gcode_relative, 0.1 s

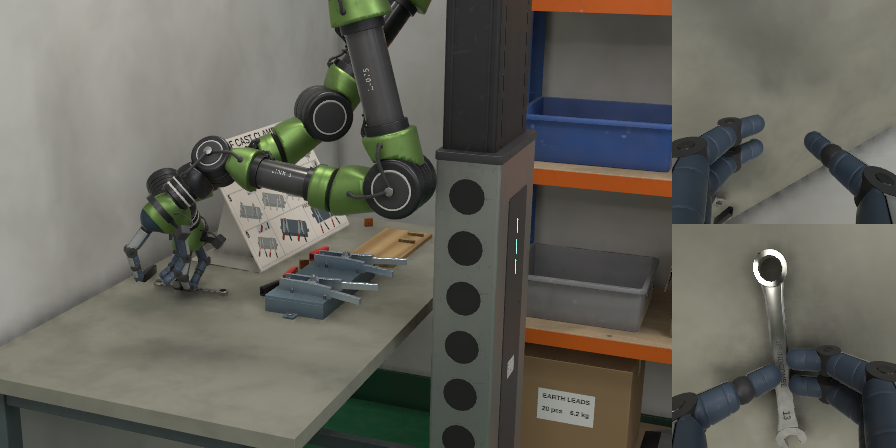R 488 44 806, 0 -1 -100, -1 100 -1, 4, tips 0 -11 129, 12 10 131, -12 10 131. L 411 296 928, 25 6 -97, 60 78 20, 34, tips 0 26 146, 12 -25 147, -12 -25 147. Base. Camera -620 1828 1549, 39 -88 -28, -92 -40 0

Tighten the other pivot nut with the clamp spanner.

T1 G91 G1 X-0.5 Y-0.1 Z2.9 A0.0 B0.0 C0.0 S0.0
T2 G91 G1 X0.0 Y0.0 Z0.0 A0.0 B0.0 C0.0 S34.2
